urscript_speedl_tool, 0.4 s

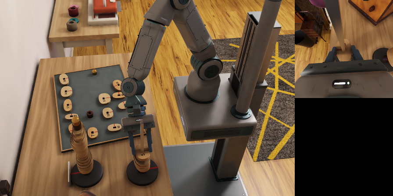R -14 885 698, 15 71 -69, -98 0 -21, 49. Base. Camera 1014, 0 67 74, 100 -1 0

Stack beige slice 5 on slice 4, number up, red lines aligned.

speedl(in_tool([-0.014, 0.000, 0.013, 0.00, 0.00, 0.00]), a=5)
rq_move(107)
set_base([0.000, 0.000, 0.000])
